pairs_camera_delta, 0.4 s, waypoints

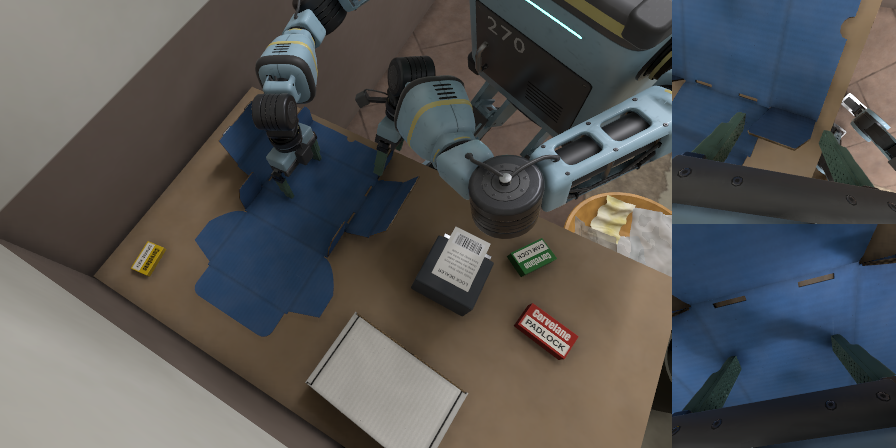R -79 -120 928, 19 46 87, 52 -79 31, 110. L 122 -155 890, -9 59 81, 52 -66 54, 90. Base. Camera 818, -5 -39 -92

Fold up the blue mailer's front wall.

R: position x=+1 y=+7 z=+16 rotation rx=-0.4 ry=+0.1 rz=+0.0 | L: position x=-5 y=+7 z=-3 | base forward=+0 left=+0 turn_left=+0.0
